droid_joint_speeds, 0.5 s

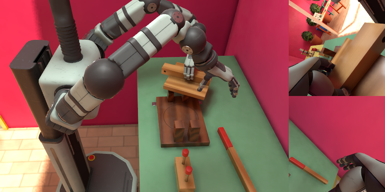R joints 146 21 66 80 76 -20 -32, 545 -138 382, 0 0 -100, 100 0 0, 81, tips 13 -10 103, 18 89 104, 3 89 105, -11 90 102. L joints 130 11 -16 76 -70 -51 -74, 510 204 166, 11 -3 -99, 34 94 1, 39, tips 12 -15 105, 18 -67 105, 4 -67 105, -10 -67 102. Torso joints 730. Base. Camera 365 -706 892, -5 72 -70, 100 7 -1

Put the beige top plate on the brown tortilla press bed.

[0.00, 0.00, 0.00, 0.00, 0.00, 0.00, 0.00, 0.00, 0.000, 0.000, 0.000, 0.000, 0.000, 0.000, 0.000, 0.000, 0.000, 0.000, 0.000, 0.000, -0.13, -0.01, 0.42, -0.19, 0.00, -0.52, -0.24, 0.70, 0.002, -0.001, 0.000, 0.000, 0.000, 0.000, 0.000, 0.000, 0.000, 0.000, 0.000, 0.000, 0.000, 0.000, 0.000, 0.000]
